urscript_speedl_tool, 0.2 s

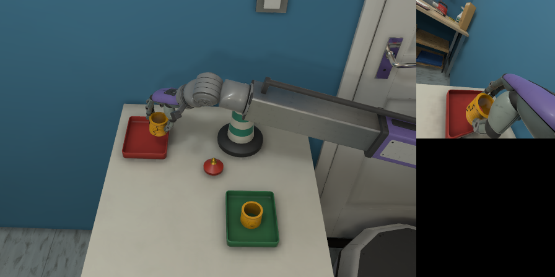R -126 856 911, -23 97 4, -74 -20 64, 47, tips 15 14 122, 24 76 123, 6 76 123, -8 29 64, -17 31 57. Camera 970, 1 71 70, 100 -2 0

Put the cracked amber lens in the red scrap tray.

speedl(in_tool([0.033, 0.014, 0.138, 0.00, 0.00, 0.00]), a=5)
rq_move(168)
set_thumb([0.001, 0.030, -0.005])
set_index([-0.004, -0.016, 0.000])
set_middle([-0.005, -0.012, 0.000])
set_ring([0.000, 0.000, 0.000])
set_little([0.000, 0.000, 0.000])
